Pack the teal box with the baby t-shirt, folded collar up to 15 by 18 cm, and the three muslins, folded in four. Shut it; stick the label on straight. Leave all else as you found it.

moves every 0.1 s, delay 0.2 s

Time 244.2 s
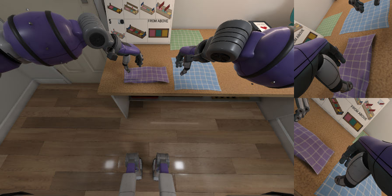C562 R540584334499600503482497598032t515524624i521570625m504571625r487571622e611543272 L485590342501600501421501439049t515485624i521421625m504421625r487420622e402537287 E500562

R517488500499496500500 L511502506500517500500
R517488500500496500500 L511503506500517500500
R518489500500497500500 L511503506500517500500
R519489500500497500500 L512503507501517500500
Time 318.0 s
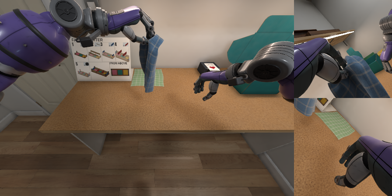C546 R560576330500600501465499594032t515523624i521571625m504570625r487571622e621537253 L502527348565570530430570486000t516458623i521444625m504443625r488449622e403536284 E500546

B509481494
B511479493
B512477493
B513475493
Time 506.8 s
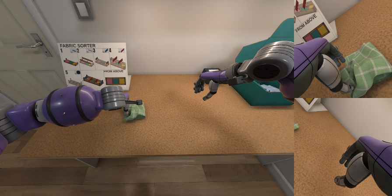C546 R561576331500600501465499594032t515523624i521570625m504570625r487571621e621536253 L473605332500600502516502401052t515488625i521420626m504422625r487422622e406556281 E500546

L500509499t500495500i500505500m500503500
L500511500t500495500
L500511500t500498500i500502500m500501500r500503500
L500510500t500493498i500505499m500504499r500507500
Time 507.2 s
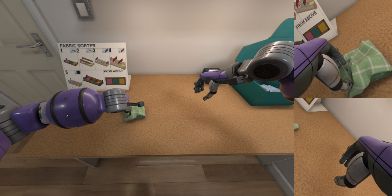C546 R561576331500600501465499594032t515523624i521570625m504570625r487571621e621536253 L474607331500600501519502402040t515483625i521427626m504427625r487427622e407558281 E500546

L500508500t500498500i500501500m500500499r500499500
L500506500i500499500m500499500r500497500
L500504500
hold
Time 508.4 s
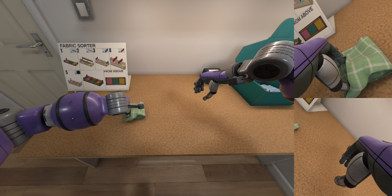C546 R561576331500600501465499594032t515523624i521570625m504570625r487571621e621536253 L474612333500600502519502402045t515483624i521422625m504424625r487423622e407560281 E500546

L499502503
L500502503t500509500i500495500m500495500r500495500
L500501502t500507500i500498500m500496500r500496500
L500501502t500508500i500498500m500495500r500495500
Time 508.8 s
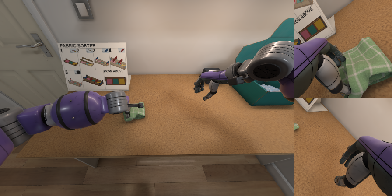C546 R561576331500600501465499594032t515523624i521570625m504570625r487571621e621536253 L473612334500600501519501402060t515492624i521415625m504418625r487418622e407560281 E500546

L499501503500500500500t501507499i500497500m500496500r500495500
L499501503t501506499i500496500m500496500r500496500
L499501503t501505499i500494500m500495500r500495500
L500501503t500504500i500494500
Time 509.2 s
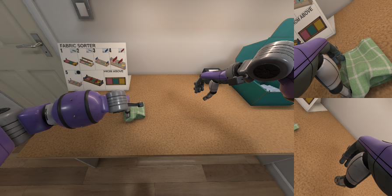C546 R561576331500600501465499594032t515523624i521570625m504570625r487571621e621536253 L473612335500600501519501402072t515500624i521412625m504413625r487412622e408560281 E500546

L500500503t500504500i500493499m500496500r500496500
L500500503i500494499m500497500r500497500
L499500503t501503500i500496500m500496500r500496500
L499500503t500503500i500499500m500496500r500496500
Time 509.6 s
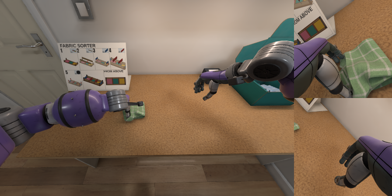C546 R561576331500600501465499594032t515523624i521570625m504570625r487571621e621536253 L473612337500600501519501402083t515504623i521405625m504408625r487407622e408560281 E500546

L499500503t500502501i500501501
Lt500500501
Lt500498501
Lt500497500
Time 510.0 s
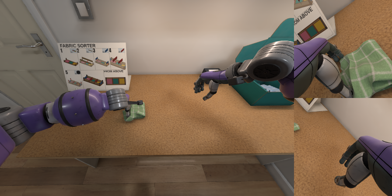C546 R561576331500600501465499594032t515523624i521570625m504570625r487571621e621536253 L473612338500600501519501402090t515508624i521402625m504403625r487403622e408560281 E500546

Lt500497500
L500501500t500496500
Lt500494501i500502500m500502500r500504499
L500500500t500489502i500505501m500504500r500506499
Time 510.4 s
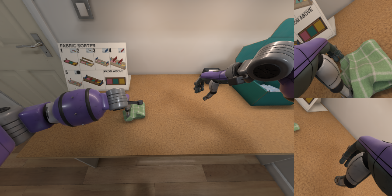C546 R561576331500600501465499594032t515523624i521570625m504570625r487571621e621536253 L473612338500600501519501402088t515506624i521403626m504403625r487403622e408559282 E500546

L498494501t500483502i500508501m500506500r500506500e498493501
L496487503500501500500i500507500
L496483502500505500500t500490500i500505500m500504500r500502500
L496482500500509500500t500498500r500503500
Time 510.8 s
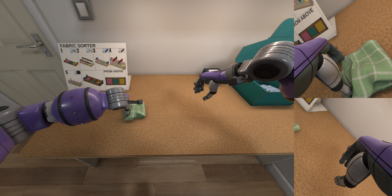C546 R561576331500600501465499594032t515523624i521570625m504570625r487571621e621536253 L472611338500600501519501402070t515494626i521409627m504408625r487409622e408559282 E500546

L497483499501514500500t500507498i500499499r500501500
L498486499500516500500t500506499i500497499r500504500
L499487499500517500500t500499499i500500499m500502500r500502500
L499489499500517500500t500498500i500503500m500505500r500504500
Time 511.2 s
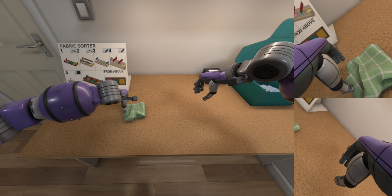C546 R561576331500600501465499594032t515523624i521570625m504570625r487571621e621536253 L471604338500600501503501400065t515492625i521412626m504411625r487411622e404554280 E500546

L499492499500517500500t500496500i500505500m500505500r500503500
L499495499500517500500t500496500i500505500m500505500r500505500
L500497499500516500500i500505500m500505500e490491494
L500498499500517499500t500497500i500505500m500505500r500505500
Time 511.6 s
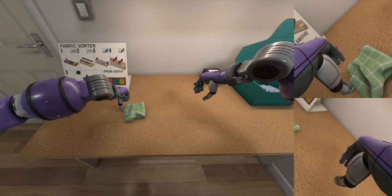C546 R561576331500600501465499594032t515523624i521570625m504570625r487571621e621536253 L470600338500600501479501402060t515490625i521415625m504416625r487416622e399551277 E500546

L500498499500517499500t500497500i500505500m500505500
L500499498500517500500t500497500i500505500m500505500r500505500
L500499498500516500500t500496500i500505500m500504500r500504500
L501499499500516500500t500496500i500505500m500505500r500505500
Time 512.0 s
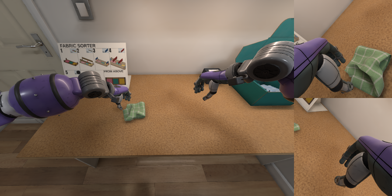C546 R561576331500600501465499594032t515523624i521570625m504570625r487571621e621536253 L471598337501600502456502410050t515486625i521421625m504422625r487421622e395547275 E500546

L500499499500516500500t500496500i500504500
L500499498500517500500t500495500
L500499499500517500500i500503500
L501499499500517500500t499498500i500501500
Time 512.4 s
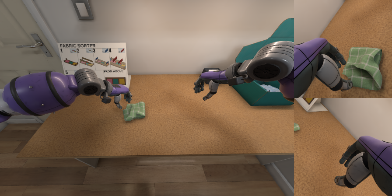C546 R561576331500600501465499594032t515523624i521570625m504570625r487571621e621536253 L471598336501600501435501424039t516482625i521427625m504427625r487426622e394546274 E500546

L502499498499517500500
L501499498500517500500i500499500
L501500498500516500500e503497504
L501500498500517500500
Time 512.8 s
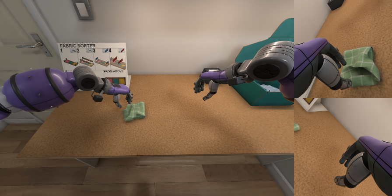C546 R561576331500600501465499594032t515523624i521570625m504570625r487571621e621536253 L471598336501600501418501442036t515479625i521428625m504428625r487427622e394545274 E500546

L501500499500517500500
L502500498500517500500
L502500498500517500500
L502500498500517500500
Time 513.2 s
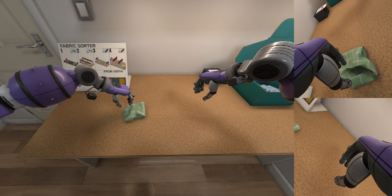C546 R561576331500600501465499594032t515523624i521570625m504570625r487571621e621536253 L472598335501600501407502464036t515479625i521428625m504428625r487427622e395545276 E500546

L502500498500516500500
L502500498500516500500
L502500499500513500500
L501500500500509500500
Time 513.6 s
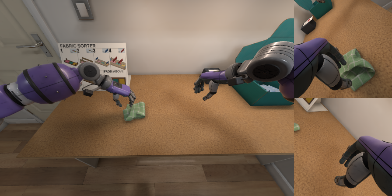C546 R561576331500600501465499594032t515523624i521570625m504570625r487571621e621536253 L472598334502600500401502487036t515479625i521428625m504428625r487427622e398546279 E500546

L501500500500505501500
hold
L500500500500500500500
hold
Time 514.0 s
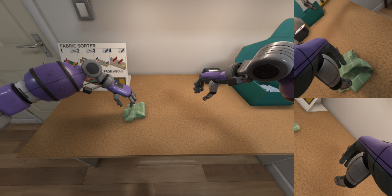C546 R561576331500600501465499594032t515523624i521570625m504570625r487571621e621536253 L473598334501600500400501499036t515479625i521428625m504428625r487427622e401547281 E500546

L501500500500500500500
L510502500500503500500
L518505500500506500500e513501511
L520508500500508500500
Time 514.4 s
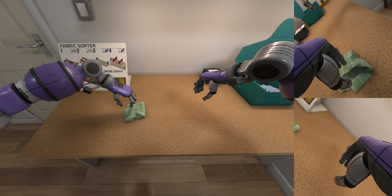C546 R561576331500600501465499594032t515523624i521570625m504570625r487571621e621536253 L474598334501600500400501499036t515479625i521428625m504428625r487427622e401547281 E500546

L516510501500508500500
L509512501500506500500
L504514500500504500500
L501517500
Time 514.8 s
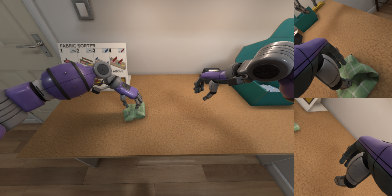C546 R561576331500600501465499594032t515523624i521570625m504570625r487571621e621536253 L481601334501600500401501510036t515479625i521428625m504428625r487427622e407548285 E500546

L500519500
L500517500
L500513500
L500509500
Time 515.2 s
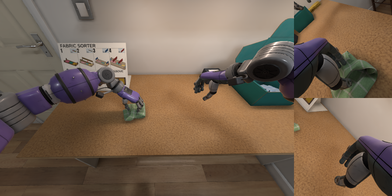C546 R561576331500600501465499594032t515523624i521570625m504570625r487571621e621536253 L481608334501600500401501513036t515479625i521428625m504428625r487427622e409552286 E500546

L500506500
L500504500
L500503500
hold
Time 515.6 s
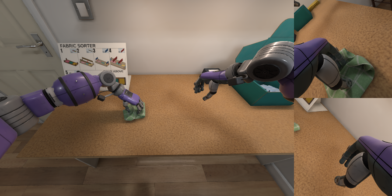C546 R561576331500600501465499594032t515523624i521570625m504570625r487571621e621536253 L481612334501600500401501513036t515479625i521428625m504428625r487427622e410554286 E500546

Lt500502500i500498500m500498500r500498500
L499502500t501504500i500497500m500497500r500497500
L498502500i500498500m500498500r500498500
L496502501t501507499i500495500m500496500r500496500
L496502501i500497500m500498500r500499500
L496502500t500510500i500495500m500495500r500495500
L496501500r500498500
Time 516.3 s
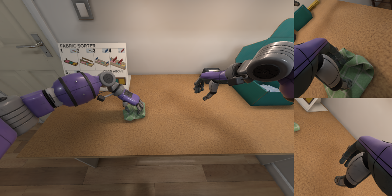C546 R561576331500600501465499594032t515523624i521570625m504570625r487571621e621536253 L481612334501600500401501513041t515481624i521425625m504425625r487424622e410554285 E500546

L496501500t500510500i500493500m500493500r500494500
L496501500t500506500i500495500r500497500
L496501500t500508500i500492500m501492500r500494500
L497501500i500493500m501493500
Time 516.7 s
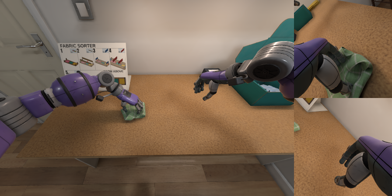C546 R561576331500600501465499594032t515523624i521570625m504570625r487571621e621536253 L479612334502600500401502513056t515490624i521419625m504419625r487419622e409554285 E500546

L497501501500500499500t500507500i500492499m500491500r500495500
L497501501t500506500i500493499m500492500r500495500
L497501500t500506499i500493499m500492499r500495500
L497501500t500506499i500497500m500497500r500495500
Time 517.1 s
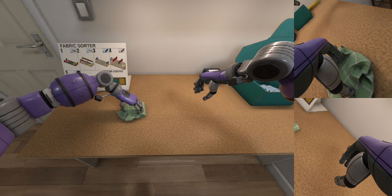C546 R561576331500600501465499594032t515523624i521570625m504570625r487571621e621536253 L478612334502600500401502513072t515498624i521411625m505411625r487413622e408554284 E500546

L497501501i500500501m500500501r500496500
L497501501t500505500i500500501m500500501r500495500e499496501
L497500500t500500501i500499501m500500501
L496501500t500499501i500497500m499499500r500496500
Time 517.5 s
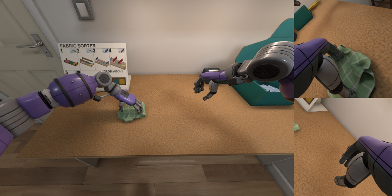C546 R561576331500600501465499594032t515523624i521570625m504570625r487571621e621536253 L477613335502600500401502513085t515504623i521405625m504404625r487407622e408555284 E500546

L496501501t500499501i500497500m499498500r500497500
L496501501t500502500i500496500m500497500r500496500
L496501501t500504500i500496500m500496500r500496500
L496501501t501505499m500496500
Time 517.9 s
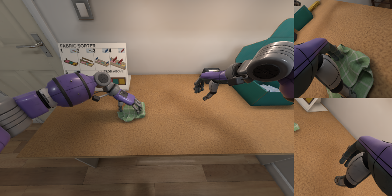C546 R561576331500600501465499594032t515523624i521570625m504570625r487571621e621536253 L476613335503600500401503513087t515504624i521402625m504401625r487402622e407553284 E500546

L496501501t501506498i500497499m500495500r501496500
L497501501t501506498m500496500
Lt501506498m500497500
hold
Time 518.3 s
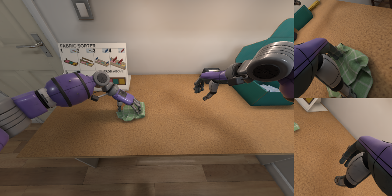C546 R561576331500600501465499594032t515523624i521570625m504570625r487571621e621536253 L474613335502600500401502513095t515508624i521398625m504396625r487398622e407553283 E500546

L500500500t500500501
Lt499498501m499500500
Lt499497501m500501500
hold
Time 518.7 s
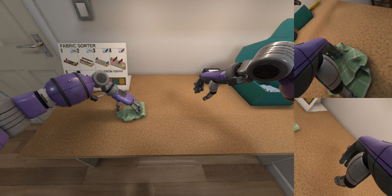C546 R561576331500600501465499594032t515523624i521570625m504570625r487571621e621536253 L474613335503600500401503513096t516513623i521396625m504394625r488396622e407553283 E500546

Lm500502500
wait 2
L500492500t500497501i500503501m500505500r500503500
L500484500500499500500t500494501i500506501m500504500r500502500
L500480500500496500500t500495501m500505500r500504500
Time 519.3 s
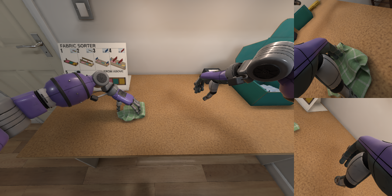C546 R561576331500600501465499594032t515523624i521570625m504570625r487571621e621536253 L474612335502600500401502513096t515510623i521396625m504395625r488396622e407553283 E500546

L500480500500492500500t500493501m500501500r500506500
L500481500500487500500t500498500i500501500m500502500r500501500
L500483500499484501500t500496500i500504500m500505500r499504500
L500488500500482501500t500497500i500504500r499504500
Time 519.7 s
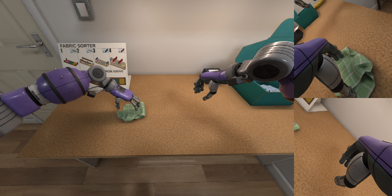C546 R561576331500600501465499594032t515523624i521570625m504570625r487571621e621536253 L474604335502600500400502504087t515503625i521402626m504400625r488402622e404550282 E500546

L500493500500482500500t500496500i500504500m500505500
L500497500500483500500t500496500i500504500m500505500r500504500e490492493
L499499499500483500500t500498500i500501500m500501500r500506500
L499500499500482500500t500493500i500504500m500502500r500506500
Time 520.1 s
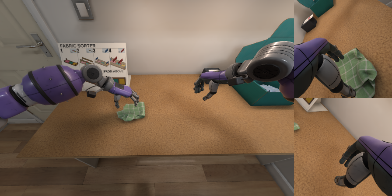C546 R561576331500600501465499594032t515523624i521570625m504570625r487571621e621536253 L474600335501600500402501479077t515499625i521407626m504406625r487405622e399547279 E500546

L498500499500482500500t500497500m500505500r500503500
L498500498500483500500t500497500i500504500r500504500
L498500498500483500500t500497500i500504500m500505500r500504500
L498501498500482500500i500504500m500505500r500505500
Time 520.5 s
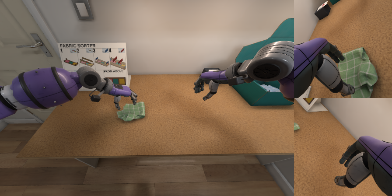C546 R561576331500600501465499594032t515523624i521570625m504570625r487571621e621536253 L473599335501600501411501455068t515494625i521411626m504411625r487411622e396545276 E500546

L497501497500482500500t500497500i500504500m500505500r500505500
L496500496499482500500t500497500i500504500m500505500r500505500
L497500497500482500500t500494500i500504500m500505500r500505500
L497500497500482500500t500497500i500505500m500505500r500505500
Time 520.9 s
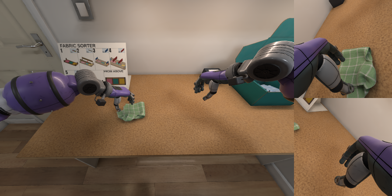C546 R561576331500600501465499594032t515523624i521570625m504570625r487571621e621536253 L472600333500600501425501433059t515491625i521416626m504417625r487418622e394544274 E500546

L496500497500483500500t500496500i500505500m500505500e499501498
L496500497500483500500t500496500i500505500e499500499
L496500497500482500500i500503500
L496500496500482500500i500503500m500501500
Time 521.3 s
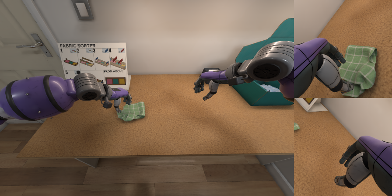C546 R561576331500600501465499594032t515523624i521570625m504570625r487571621e621536253 L470600332500600501445501417048t515486625i521422626m504423625r487423622e393545272 E500546

L496500496500482500500t500493499i500505499m500502500
L496500497500483500500t500499500i500499500m499500500
L497500497500483500500i500498500m500499500
L497500497500482500500m500499500
